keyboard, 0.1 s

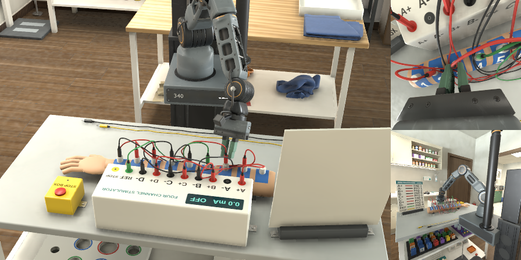R 97 906 1267, -18 85 -50, -94 1 34, 11. Base. Camera 1035, 0 54 84, 100 0 0

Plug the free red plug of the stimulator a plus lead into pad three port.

> f2 w1 x10
